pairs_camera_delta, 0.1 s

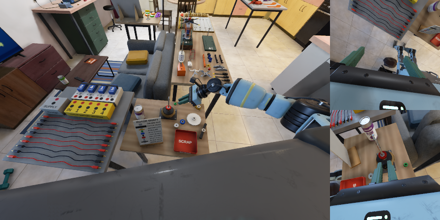R 93 -52 658, -73 31 61, 14 -81 58, 14. L -458 29 153, 0 58 82, 99 -13 10, 110. Base. Head -9 55. Camera 652, 0 -57 -82

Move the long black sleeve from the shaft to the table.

R: position x=+13 y=+26 z=+37 rotation rx=+0.5 ry=+0.3 rz=+0.4 grip=-5 | L: position x=+0 y=+0 z=-1 | base forward=+0 left=+0 turn_left=+0.0
